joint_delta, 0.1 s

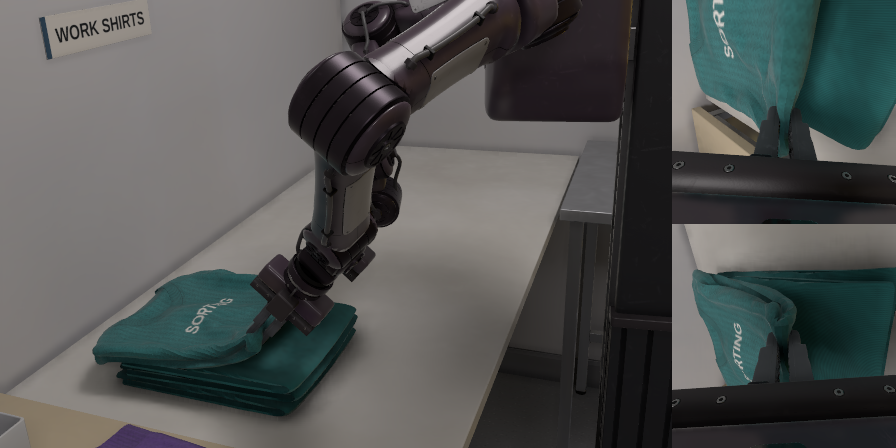R joints 73 -6 -124 86 -67 -55 105, 435 38 118, 65 -6 -76, -76 7 -65, 8. L joints 66 60 -124 112 8 -45 6, 453 221 119, 64 -6 -76, -76 7 -65, 9. Torso joints 901. Base. Camera 27 1153 687, 28 -89 -37, -96 -28 -6

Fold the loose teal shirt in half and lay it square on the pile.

R476494498495488476514496 L462506507502552498455496 B500500500
